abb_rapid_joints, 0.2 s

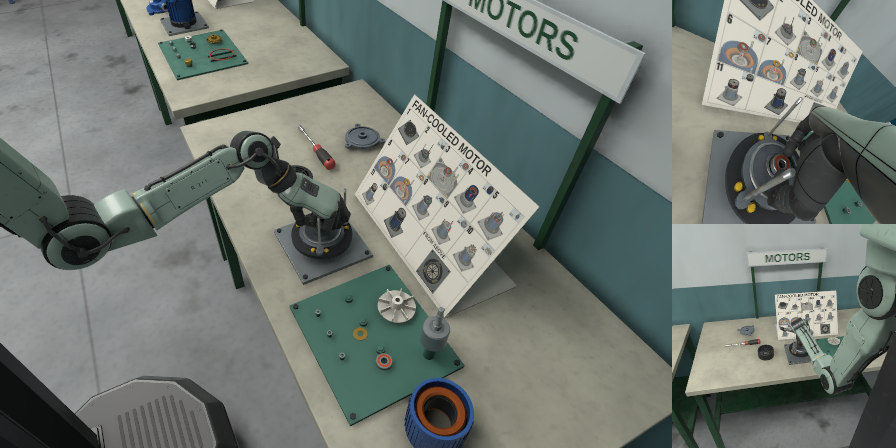R joints -10 10 89 -27 -71 50, 640 27 58, 3 1 -100, 81 -59 2, 13, tips 23 33 129, 24 77 131, 8 54 76, -13 52 67. Torso joints 780. Base. Camera 343 -642 835, 31 62 -72, 89 -45 0
MoveAbsJ [-10.5,9.7,88.6,-27.3,-71.3,49.8], vmax, fine, tool0;
g_MoveTo 13.5;
Set_thumb [22.7,33.1,129.3];
Set_index [23.8,77.0,130.9];
Set_middle [8.2,54.4,76.1];
Set_ring [-13.4,52.1,67.0];
Set_torso [780.0];
Set_base [0.0,0.0,0.0];

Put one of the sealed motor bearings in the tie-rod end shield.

MoveAbsJ [-10.5,9.7,88.3,-27.4,-71.0,50.0], vmax, fine, tool0;
g_MoveTo 0.0;
Set_thumb [22.8,39.9,126.1];
Set_index [25.3,68.1,126.8];
Set_middle [8.2,53.6,76.6];
Set_ring [-13.4,52.2,67.0];
